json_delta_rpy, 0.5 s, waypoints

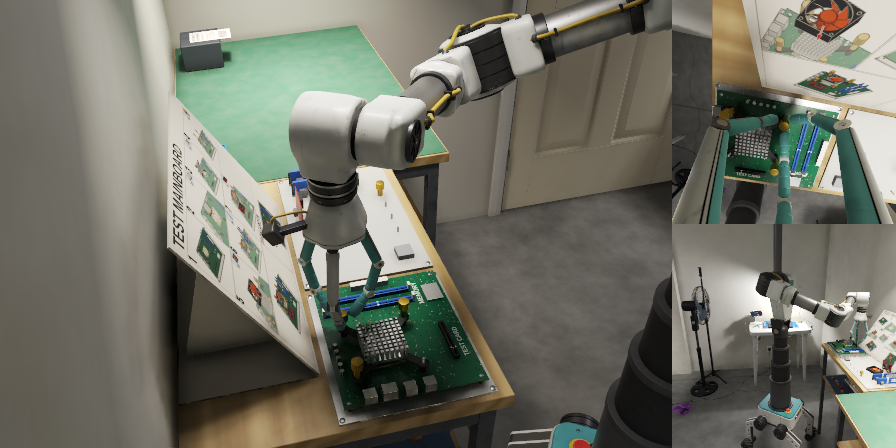R 473 227 56, 0 0 -100, 27 -96 0, 21, tips 0 -17 199, 15 8 199, -15 9 200. Camera 211 796 681, 33 -73 -60, -92 -38 -6

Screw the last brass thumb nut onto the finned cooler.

{"arm": {"position": {"x": 0.2, "y": -2.2, "z": 17.3}, "grip": 0.14, "thumb": {"thumb_x": 0.0, "thumb_y": -1.9, "thumb_z": 0.0}, "index": {"index_x": 2.0, "index_y": 0.9, "index_z": 0.1}, "middle": {"middle_x": -1.0, "middle_y": 0.0, "middle_z": -1.0}}}
